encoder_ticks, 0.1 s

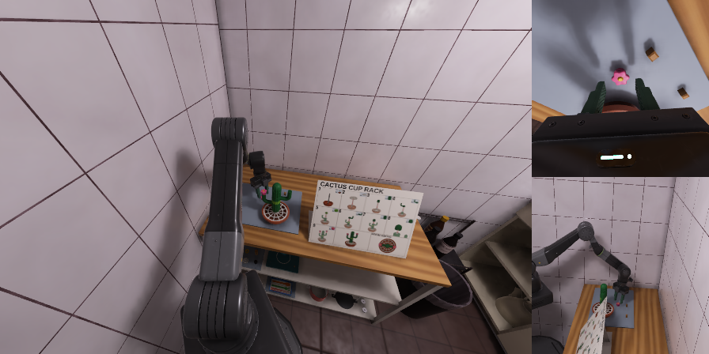R joints 27 66 64 -7 59 -34, 549 -347 812, -18 -3 -98, 19 -98 0, 46. Torso joints 491. Camera -92 -40 1542, 68 -35 -65, -45 -89 0
2353,2796,2772,1965,2719,1664,46,491

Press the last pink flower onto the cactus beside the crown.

2354,2816,2771,1963,2697,1667,46,491
